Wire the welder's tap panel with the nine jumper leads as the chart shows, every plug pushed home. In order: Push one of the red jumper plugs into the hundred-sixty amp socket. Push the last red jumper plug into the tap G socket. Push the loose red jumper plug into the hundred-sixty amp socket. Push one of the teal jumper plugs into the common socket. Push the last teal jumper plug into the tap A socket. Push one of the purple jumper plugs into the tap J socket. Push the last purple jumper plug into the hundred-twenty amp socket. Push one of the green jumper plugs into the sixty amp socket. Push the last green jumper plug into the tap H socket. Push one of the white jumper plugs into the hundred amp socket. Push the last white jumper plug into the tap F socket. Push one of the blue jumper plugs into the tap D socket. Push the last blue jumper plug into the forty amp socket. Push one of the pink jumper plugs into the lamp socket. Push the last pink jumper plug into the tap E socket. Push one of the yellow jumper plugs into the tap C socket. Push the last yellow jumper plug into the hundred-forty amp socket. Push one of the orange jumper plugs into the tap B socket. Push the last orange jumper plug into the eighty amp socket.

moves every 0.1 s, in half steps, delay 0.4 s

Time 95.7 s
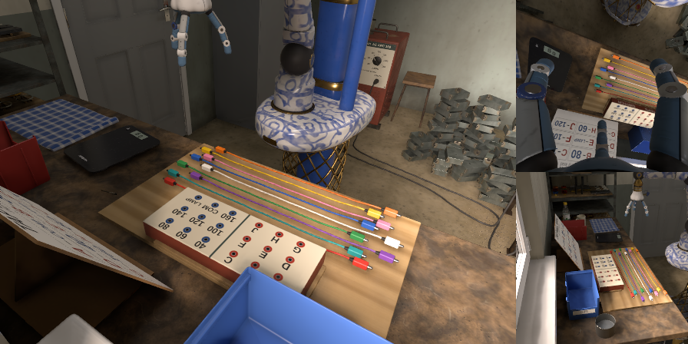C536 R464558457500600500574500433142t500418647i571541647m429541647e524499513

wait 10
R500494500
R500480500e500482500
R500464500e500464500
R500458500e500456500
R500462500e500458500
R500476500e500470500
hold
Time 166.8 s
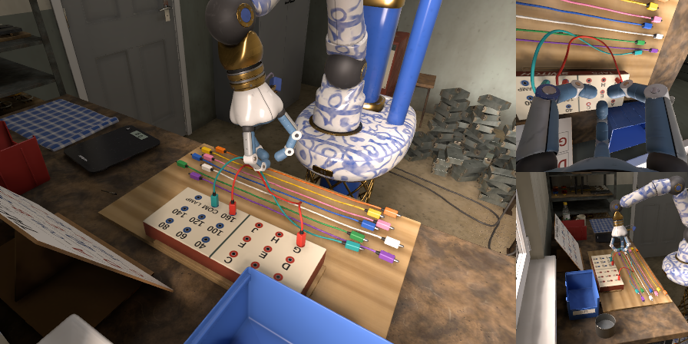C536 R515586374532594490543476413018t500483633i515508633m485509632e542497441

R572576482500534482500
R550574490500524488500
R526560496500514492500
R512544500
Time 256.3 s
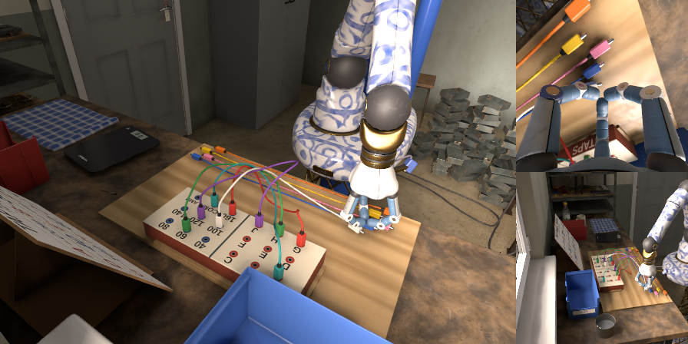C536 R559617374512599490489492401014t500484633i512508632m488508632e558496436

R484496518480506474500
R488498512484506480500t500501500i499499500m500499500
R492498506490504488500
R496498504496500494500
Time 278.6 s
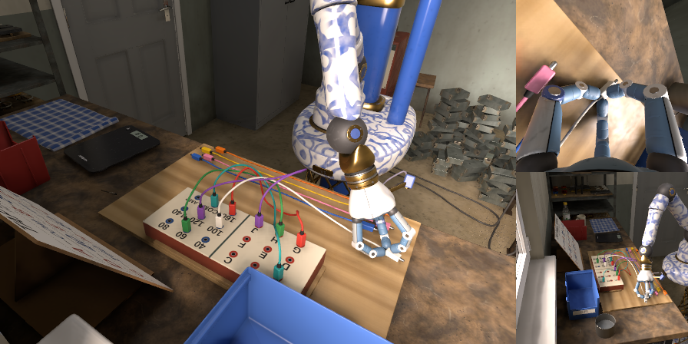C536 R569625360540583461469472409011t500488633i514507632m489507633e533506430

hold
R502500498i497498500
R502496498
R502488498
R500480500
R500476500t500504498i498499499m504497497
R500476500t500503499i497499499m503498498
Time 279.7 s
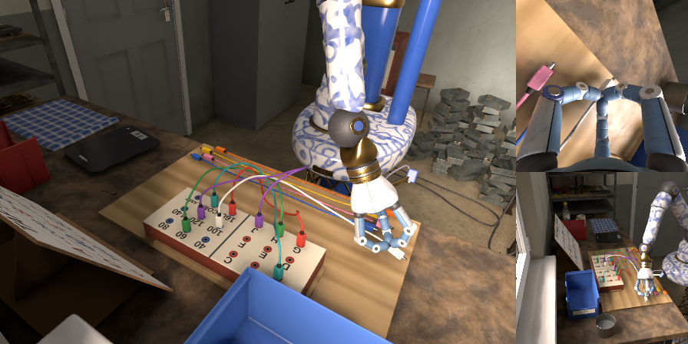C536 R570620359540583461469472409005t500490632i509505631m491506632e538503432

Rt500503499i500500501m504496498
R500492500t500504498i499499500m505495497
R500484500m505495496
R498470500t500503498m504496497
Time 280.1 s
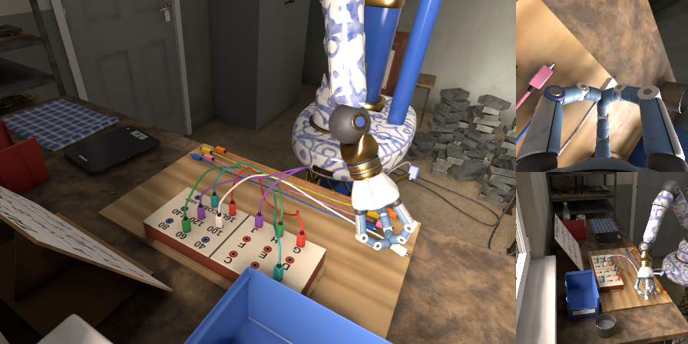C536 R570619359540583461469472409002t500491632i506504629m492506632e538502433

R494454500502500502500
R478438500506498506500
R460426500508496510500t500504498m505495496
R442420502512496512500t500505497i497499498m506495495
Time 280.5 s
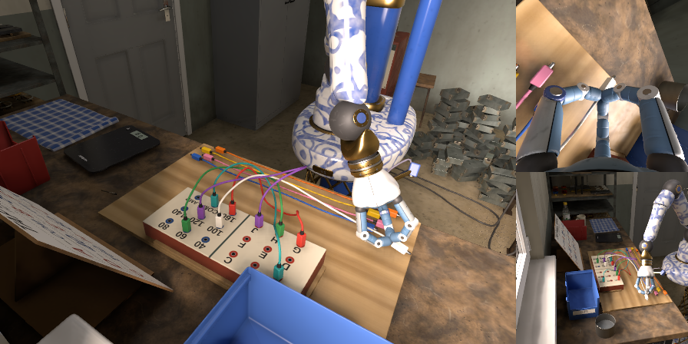C536 R569616359540583461469472409002t500491632i506504630m492506632e541500435

R430418502514496516500t500506497i496498498m507494495
R418428502516494518500t500506496i495497497m508494494
R406440502516494518500t500507495i495497496m509493493
R396454502516496516500t500508495i494496495m510492492
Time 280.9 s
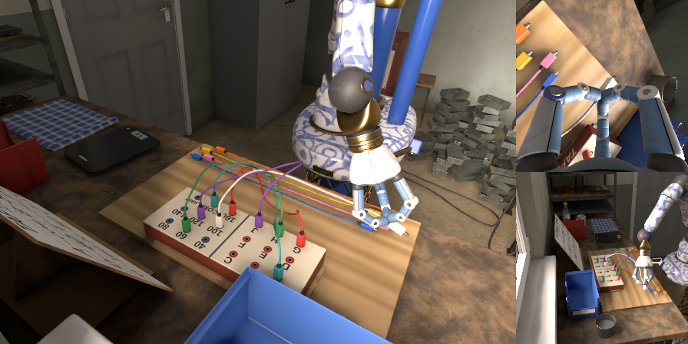C536 R561601360535587466473475407002t500491632i506504630m492506633e549494443

R392468504516496516500
R390482504516494516500
R388492502514494516500
R386498502512496516500
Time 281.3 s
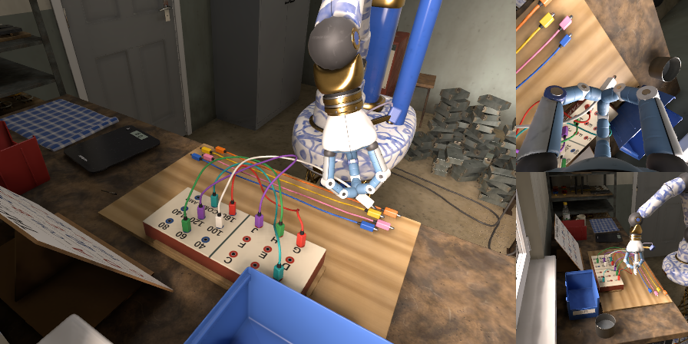C536 R541587360525594477479482404001t500491632i506503630m492506633e549493445

R388502504512496516500
R396520504516496520500
R406544502520496524500
R436562498520498528500
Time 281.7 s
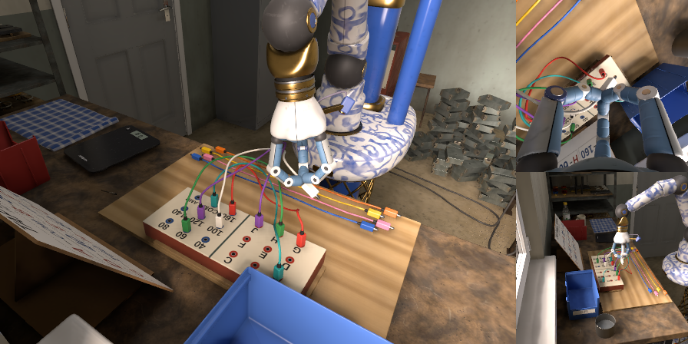C536 R516585361515598488485490402001t500492633i506504630m492507633e543498438

R470572498520498528500e516532448
R494564498516500524500
R502550498512500518500
R502532500508500510500
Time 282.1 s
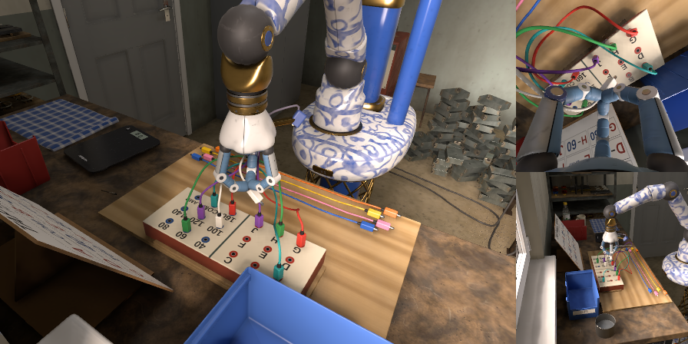C536 R496593362499600502488502401001t500492633i506504630m492507633e537506428

R500516500t500506496i495497497m508493494
R500506500500500504500i496498497m507494494
hold
hold
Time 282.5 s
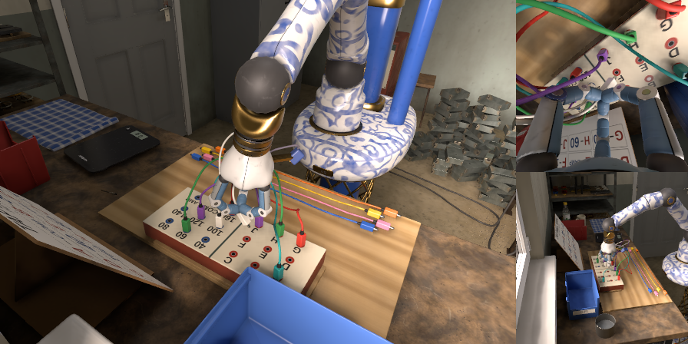C536 R495604362486598511487510401001t500492633i506504630m492507633e541510421

hold
hold
R500508500494500492500
R498516502490500488500
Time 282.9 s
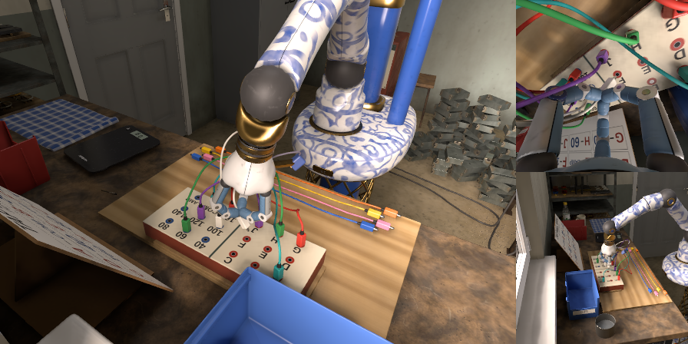C536 R495605362484598512487510401001t500492633i506504630m492507633e541510420

R492516502492500492500i496497497m508493494
R492514496
R492514496
R494510496
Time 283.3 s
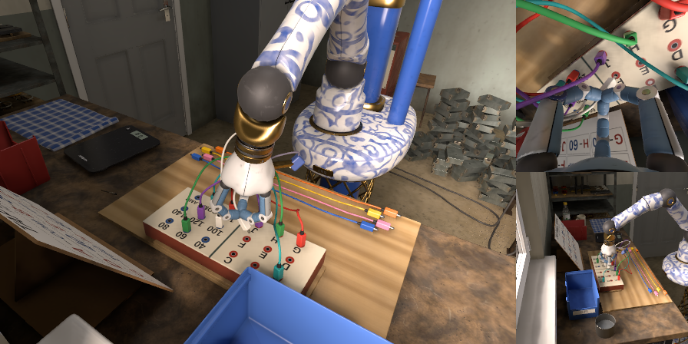C536 R495607362489599508487507401001t500492633i506504630m492507633e539510421

R500502496498500498500
R508498494496498494500
R512496494496498494500
R514496492496500494500t500507495i495497496m509493492
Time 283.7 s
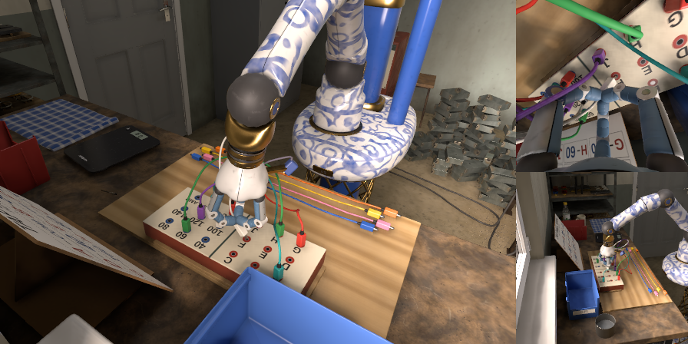C536 R494609361490599507487505401001t500492633i506503631m493506633e538512420

R518498490496500492500t500508495i494496495m510492492
R518500490496500492500m511492491
R516502490496500492500i493496495
R514506492496500494500
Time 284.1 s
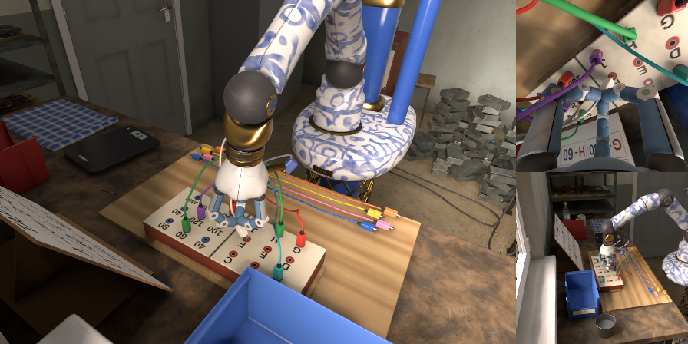C536 R495608360494600504488503401001t500491633i506503631m492506633e537511422

R510510496496500496500
R506512498
R504516498500500498500
R502522498
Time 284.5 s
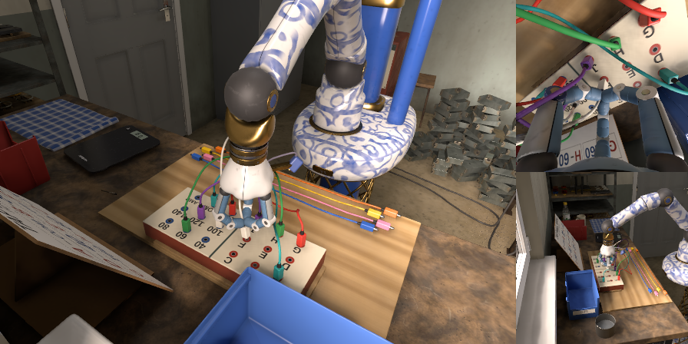C536 R499608358498600501488500401001t500492633i506503631m492507633e536511422

R502524500
R500524500
R500522500
R500524500
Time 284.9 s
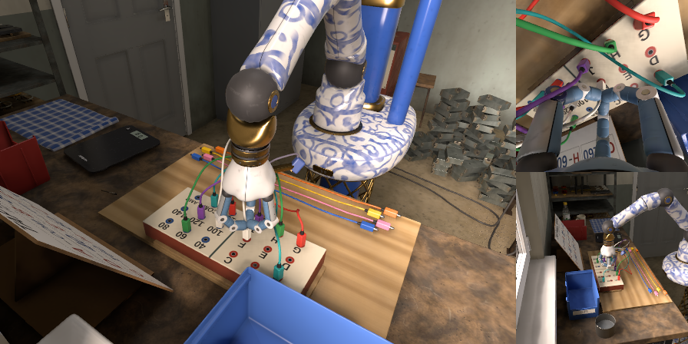C536 R499609358499600500488500401001t500492632i506504631m492507633e536511422

hold
hold
R500510500i493496495m511492492
R500500500t500505497i497498498m507494495
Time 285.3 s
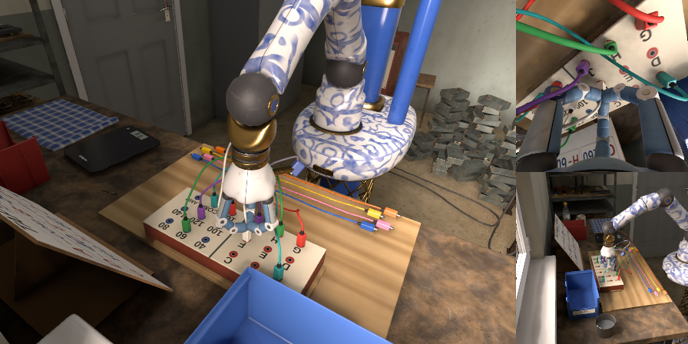C536 R499610358499600499488499401002t500491632i506504630m492507632e536511422

R500498500t500498499i503502500m499498498
R500498500t500493500i508504502m494501500
R500494500t500492500i509505502m493502500
R500486500t500493500m493503500
R502472500t500495500i503502501m497501500
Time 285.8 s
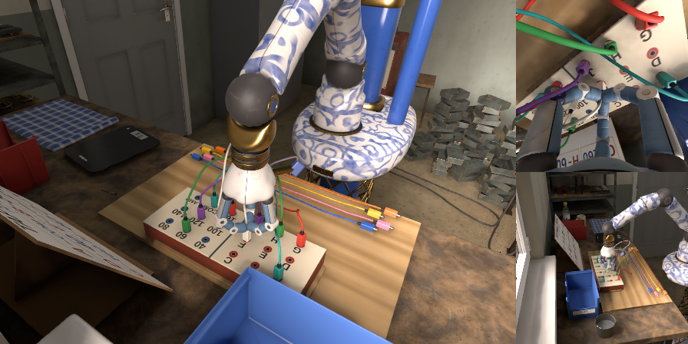C536 R499610358500600500488500401002t500491633i506503631m492507633e536511422

R504458498
R520442486
R536430474
R548422464t500500501
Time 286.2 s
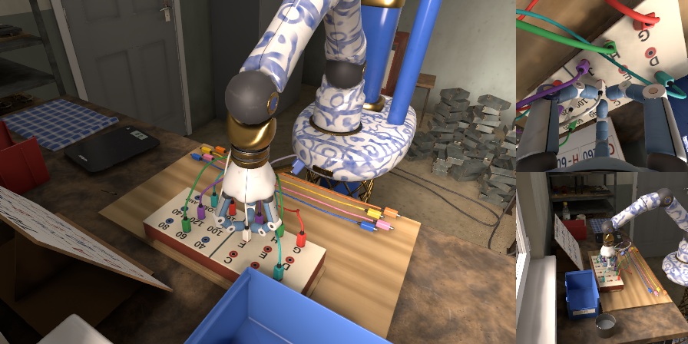C536 R500607358500600500488500401017t500483632i514508632m486508632e536510423

R548418464t500501500
R532422476t500502500
R512432492t500502500
R502450498
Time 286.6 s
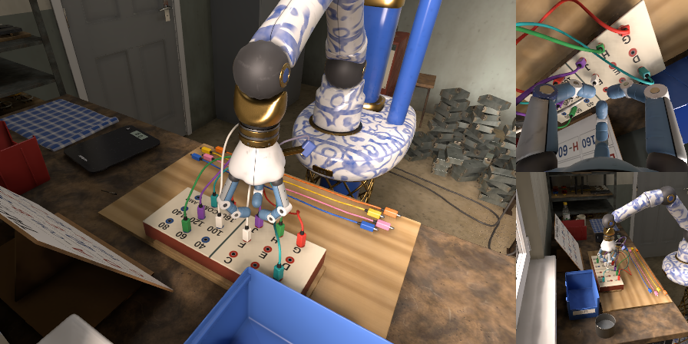C536 R505594354499600500488500401019t500481632i514508633m485508632e541507424

R498470500
R500486500
R500496500
hold
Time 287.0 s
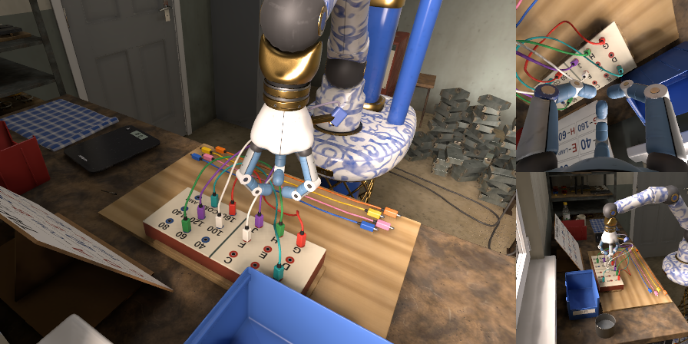C536 R511578350499600500488500401018t500483633i514508633m485508632e543506425

hold
hold
R516506512496498494500
R536516524492496488500
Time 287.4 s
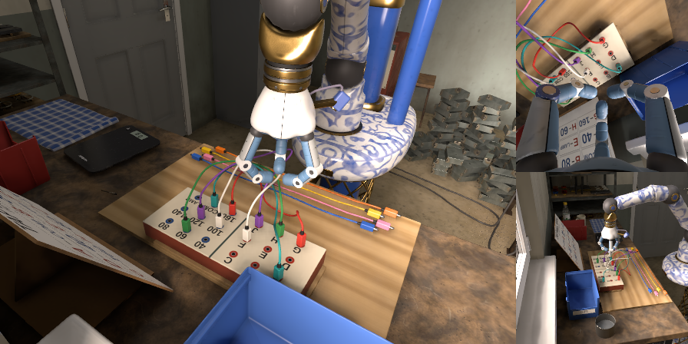C536 R511575349500600500488500401018t500483633i514508633m485508632e543506425

R556524538488496482500
R570530548486494474500
R582536558482492470500
R590544562480490468500
